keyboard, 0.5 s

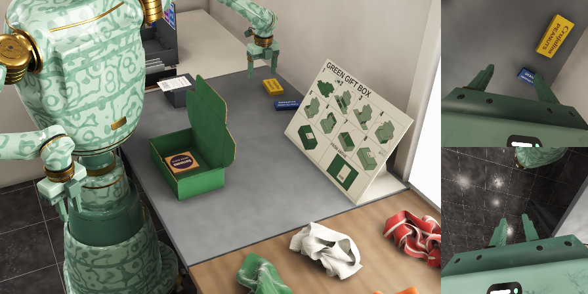R -379 914 988, 1 100 1, 63 -1 78, 32. L 150 952 1782, 0 100 -2, 91 1 41, 83. Base. Camera 1903, 0 59 81, 100 1 0

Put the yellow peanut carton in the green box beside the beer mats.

L> d40 f34 w92 e7
